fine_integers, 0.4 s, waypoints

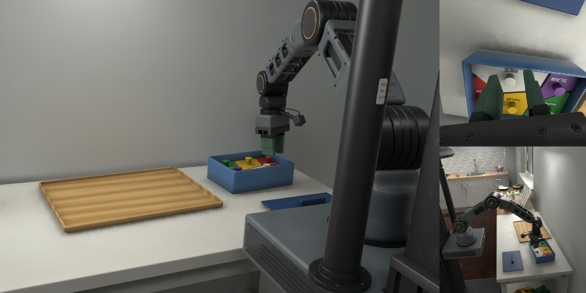R 583 -105 114, -11 -5 -99, -42 91 0, 31. Base. Camera -546 606 493, 87 -42 -28, -42 -91 7
58291,-10548,11417,6466,-29509,421,3056,0,0,0

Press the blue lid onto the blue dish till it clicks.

51761,-10836,11290,11367,-24907,2490,4007,14,0,-3
